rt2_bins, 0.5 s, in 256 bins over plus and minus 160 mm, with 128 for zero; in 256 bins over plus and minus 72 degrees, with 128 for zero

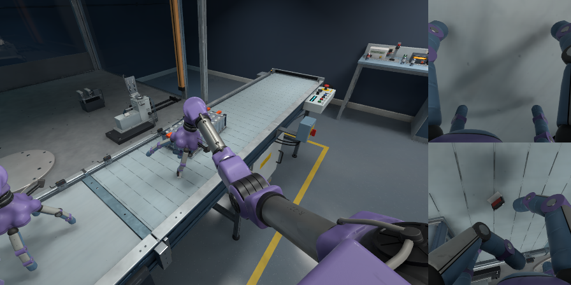R 766 -300 89, 13 29 -95, 40 86 31, 86, tips 0 34 121, 43 0 179, 0 140 160, -43 0 179. L 737 258 42, 0 0 -100, 0 -100 0, 195, tips 0 110 179, 110 0 179, 0 -110 179, -110 0 179. Camera 94 -47 696, 68 -44 -58, -55 -84 0

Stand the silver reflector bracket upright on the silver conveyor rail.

0 129 130 121 128 128 126 142 128 128 128 128 128 128 128 128 128 128 128 128 128 128 128 128 128 128 0 128 128 128 128 128 128 128 128 128 128 128 128
